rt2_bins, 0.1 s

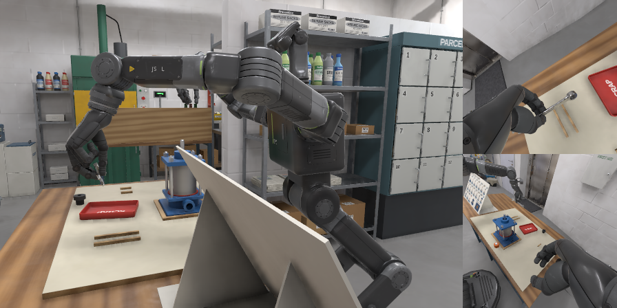R 360 -334 343, -22 30 -93, 82 57 0, 24, tips 15 27 124, 24 66 126, 6 67 125, -10 40 66, -21 39 59. L 616 302 185, -29 -12 -95, -93 -22 31, 0, tips 14 -42 124, 23 -56 124, 7 -56 125, -10 -43 56, -22 -42 51. Base. Camera 460 1061 343, -19 -97 -16, -98 19 1

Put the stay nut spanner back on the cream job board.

0 128 128 128 128 128 128 192 128 128 128 128 128 128 128 128 128 128 128 128 128 128 128 136 123 114 128 129 128 255 128 128 128 128 128 128 128 128 128 128 128 128 128 128 128 128 128 128
